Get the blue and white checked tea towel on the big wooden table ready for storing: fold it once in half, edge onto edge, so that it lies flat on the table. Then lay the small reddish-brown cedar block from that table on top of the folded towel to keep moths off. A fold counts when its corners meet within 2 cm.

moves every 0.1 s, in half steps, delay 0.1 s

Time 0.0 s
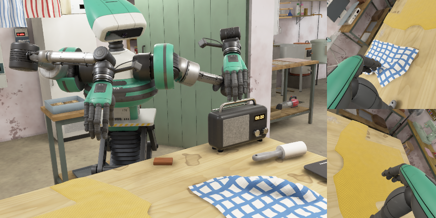C515 R454580486500600500493501400096t515488623i521606624m504606625r487607622l472604602e377530545 L555568534500600500507500600096t515512623i521394624m504394625r487393622l472396602e572576618

hold
Lm500502500
Li498500500m500519499r500511501l500502501
Li496500500m500544485r500542494l502524507
Li495500500m502554462r502563467l506554496
Lm502539457r503549448l507560468
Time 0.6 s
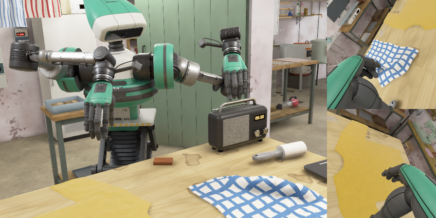C515 R454580486500600500493500400096t515488623i521606624m504606625r487607622l472604602e377530545 L555568534500600500507500600080t515512623i517394624m504440608r488439612l474425609e572576618

Li498500500m502516470l505537455
Ll501510466
Lm500501494l500500486
Lm500500496r500500498l500498495
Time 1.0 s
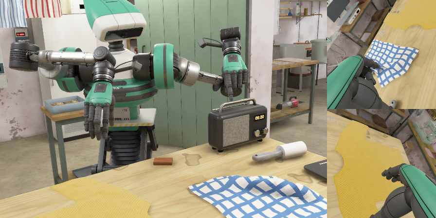C515 R454580486500600500493500400096t515488623i521606624m504606625r487607622l472604602e377530545 L555568534500600500507500600072t515512623i515394624m506456576r490460570l478462562e572576618

Rm500498500 Lm500500497r500499496l500499497
Ri498500500m500481499r500489501l500498501
Ri496500500m500456485r500458494l502476507 Lr500500498
Ri495500500m502446462r502437467l506446496 Lr500500499
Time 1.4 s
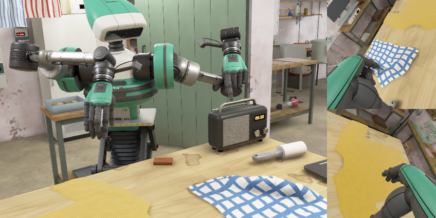C515 R454580486500600500493500400085t515488623i518605624m504571616r487575619l473588608e377530545 L555568534500600500507500600072t515512623i515394624m506456574r490460567l478461560e572576618

Rm502461457r503451448l507440468
Ri498500500m502484470l505463455
Rl501490466
Rm500499494
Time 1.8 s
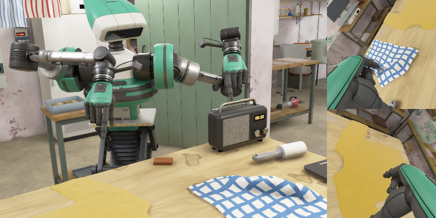C515 R454580486500600500493500400072t515488623i515605624m506544579r490540571l479538566e377530545 L555568534500600500507500600072t515512623i515394624m506456574r490460566l478461560e572576618

Rm500500496r500500498l500502495
Rm500500497r500501496l501501497 L494508491500498500500t500494502i500505502
L486522475500494500500t500489502i500511502
Rr500500498l500500499 L475538456500490500500t500489501i500511501
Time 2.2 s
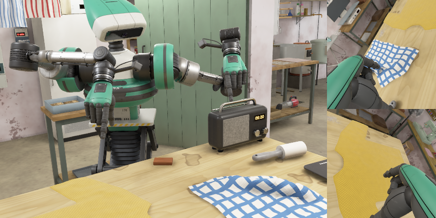C515 R454580486500600500493500400072t515488623i515606624m506544574r490540567l479539560e377530545 L553571531500600500504500600059t515504625i515403626m506456574r490460566l478461560e572576617

Rr500500499 L468552438500486500500t500489500i500512500
L460562428500484500500t500491499i500510499
L457566423500484500500t500490500i500509500
L455568422499484502500t500495500
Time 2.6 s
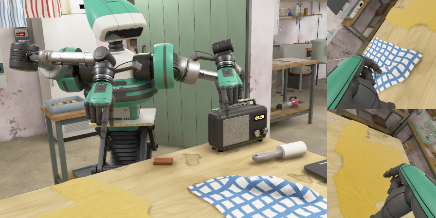C515 R454580486500600500493500400072t515488623i515606624m506544574r490540566l479539560e377530545 L545583516500600501494499600041t515492625i515416625m506456574r490460566l478461560e575570612

L458568421497482500500t500496500
L458568421497482500500t500494500i500508500m500500499r500500499l501500499
L458568421498482499500t500499500i500501500m500501500r499500500l501500500
L456568420500482500500t500496500i500504500m500500499r500500499
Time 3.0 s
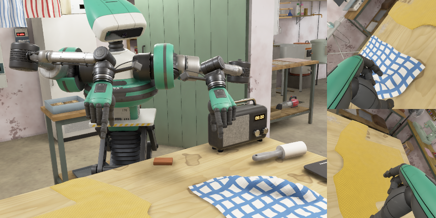C515 R454580486500600500493500400072t515488623i515606624m506544574r490540566l479539560e377530545 L537597500500600501482499598034t515488625i515420626m506457574r490460566l479461560e577557598

L456568420500482500500t500501500i500497500m500500501r500500501
L457570423497482500500
L460576428497480500500
L469582444497484500500e449446403
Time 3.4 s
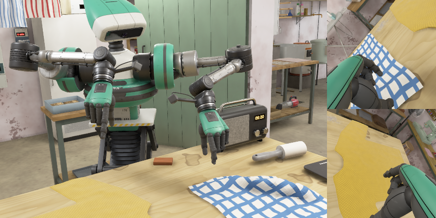C515 R454580486500600500493500400072t515488623i515606624m506544574r490540566l479539560e377530545 L529610486500600501471499596036t515488625i515419626m506457575r490460567l479461560e571542577

L479586461e452460422
L489574478r500500499e460476442
L497558490e472486463
L501532498e484488481
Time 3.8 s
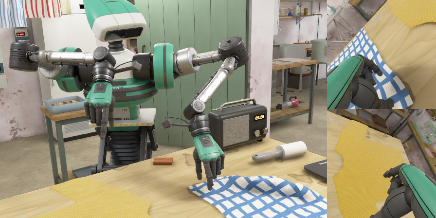C515 R454580486500600500493500400072t515488623i515606624m506544574r490540566l479539560e377530545 L526626480500600500468500595036t515488625i515418626m506456575r490460566l479461560e563536564

Le495496494
L500500500500500500500
hold
hold
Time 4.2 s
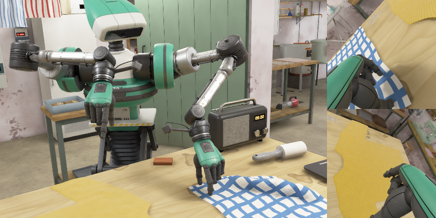C515 R454580486500600500493500400072t515488623i515606624m506544574r490540566l479539560e377530545 L526627480500600500468500595036t515489625i515418626m506457575r490460566l479461560e562535563

hold
L500504500
L500508500
L500512500
L500512500
